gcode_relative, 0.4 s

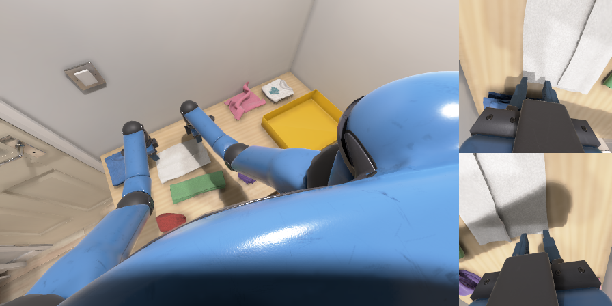R 603 -89 51, 0 0 -100, 100 0 0, 32. L 600 146 51, 0 0 -100, -100 -1 0, 34. Base. Camera 86 -27 851, 40 -19 -89, -43 -90 0

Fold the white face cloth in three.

T1 G91 G1 X6.1 Y1.2 Z-25.8 A0.0 B0.0 C0.5 S33.7
T2 G91 G1 X5.1 Y2.1 Z-25.9
